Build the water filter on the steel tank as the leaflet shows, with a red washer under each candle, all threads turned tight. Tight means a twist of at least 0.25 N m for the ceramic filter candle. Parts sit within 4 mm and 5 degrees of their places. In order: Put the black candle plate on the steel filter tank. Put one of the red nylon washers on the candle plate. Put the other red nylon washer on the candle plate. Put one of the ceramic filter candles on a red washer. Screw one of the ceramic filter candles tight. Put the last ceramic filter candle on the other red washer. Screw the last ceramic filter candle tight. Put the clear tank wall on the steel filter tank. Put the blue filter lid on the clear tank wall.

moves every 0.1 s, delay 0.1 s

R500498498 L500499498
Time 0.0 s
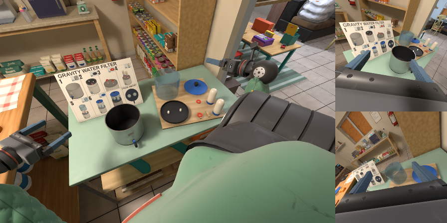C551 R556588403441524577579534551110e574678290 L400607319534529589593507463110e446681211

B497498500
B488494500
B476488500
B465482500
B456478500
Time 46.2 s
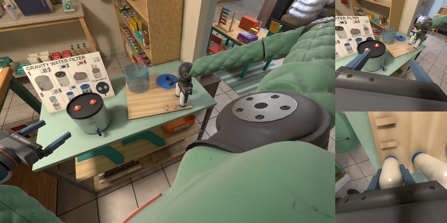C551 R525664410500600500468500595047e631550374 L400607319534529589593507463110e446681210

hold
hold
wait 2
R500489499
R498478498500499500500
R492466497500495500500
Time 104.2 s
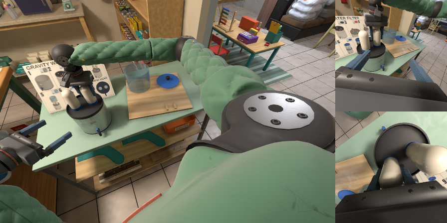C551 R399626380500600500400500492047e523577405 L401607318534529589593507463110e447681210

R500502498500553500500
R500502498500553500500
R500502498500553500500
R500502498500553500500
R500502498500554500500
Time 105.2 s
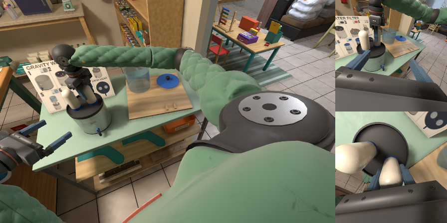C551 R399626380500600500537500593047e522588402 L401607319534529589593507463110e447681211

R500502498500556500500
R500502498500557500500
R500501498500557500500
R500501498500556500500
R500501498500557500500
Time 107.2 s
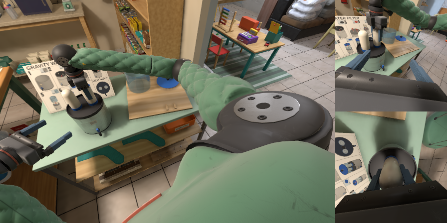C551 R399627380500600500556500417047e521600397 L401607319534529589593506463110e448681210

R500497499500497500500
R500497499500498500500
R500497499500499500512
hold
hold
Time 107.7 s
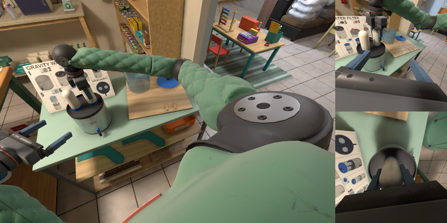C551 R399627381500600500559500419049e521599397 L401607318534529589593507463110e448681210

hold
R500498498
R500490498
R500480499
R500467499500497500500e495471510
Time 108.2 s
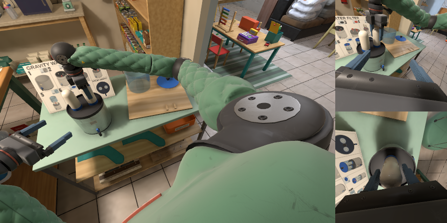C551 R399624381500600500559500419059e521599398 L401607318534529589593507463110e448681210

R502459500500493500500e497453516
R508454508502489500500e506445518
R515458517503486501496e515456514
R524475529504484502500e527475509
R530496536505483502493
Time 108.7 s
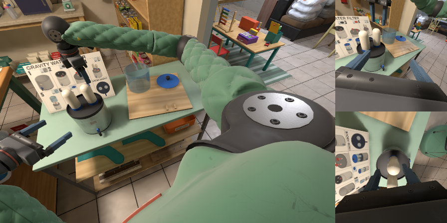C551 R404603387498600503573504432058e524577406 L401607319534529589593507463110e448681210

R532507540506482502500
R532511541507482501496
R532512540508482501500
R532512539508482501497
R532512539508482500500
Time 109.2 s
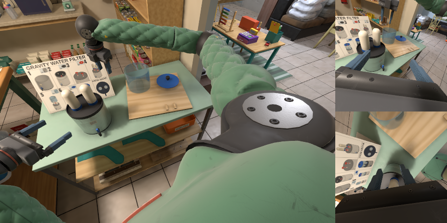C551 R421609409492599514591513462045e547573407 L401607318534529589593507463110e447681210

R532512539508482500497
R532512539508482499500e534493496
R532512539509482499497
R531511539509483499500
R532511539509483498497
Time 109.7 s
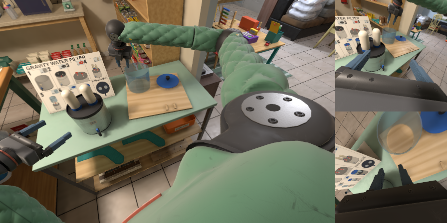C551 R438616432487596526599515497039e569569405 L400607318534529589593507463110e447681210

R532511540509483498500
R531511539509483498496
R532511540510483497500
R532511539510484497500e521495493
R529512536509486497500
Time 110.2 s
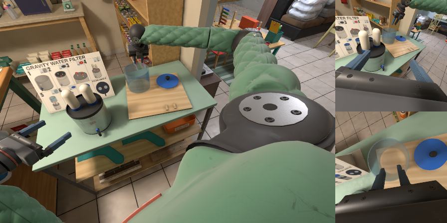C551 R455623455481591536595507531032e586568400 L400607318534529589593507463110e446681210

R525513530507489498500
R517513519505493499500
R509512510503496499497
R503508503502498499500
R500503499
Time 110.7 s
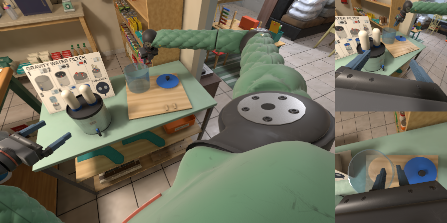C551 R465632467478588542589500546029e593567397 L400607318534529589593507463110e446681210

R500501498
hold
hold
hold
R499507500
R498517502
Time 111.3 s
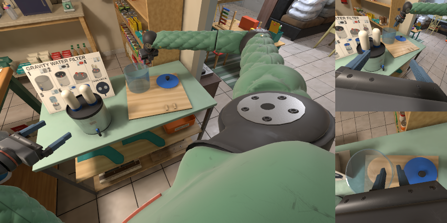C551 R465633467478588542589500546029e593567397 L400607318534529589593507463110e447681210

R498525503500501500500
R498526503
R498520502
R498511502
R499504500
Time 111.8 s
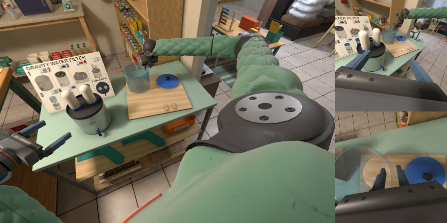C551 R464645469479588542589500545029e590572397 L400607318534530589593507463110e447681210

hold
hold
R500498499500500500470
R500499499
hold
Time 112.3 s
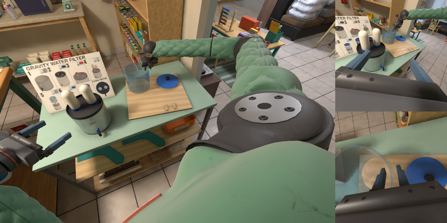C551 R464647470479588542589500545022e590573398 L400607318534529589593507463110e447681210

hold
hold
hold
R500489498e497496502
R500478498
R499462499
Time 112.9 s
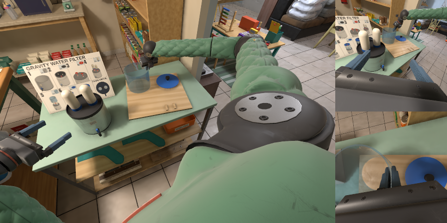C551 R464646470479588542589499545005e590572398 L400607318534529589593507463110e447681210

R499451497
R498443496
R495443493500499501500
R491445489500498501500
R487445485500497501500e492487505
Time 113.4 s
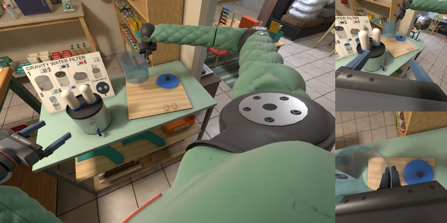C551 R463622468479588542589499546005e592565398 L400607318534529589593507463110e447681210

R483449480500496501500
R479451475500496501500
R474457469499495501500
R471461466500494501500
R469466463500493501500
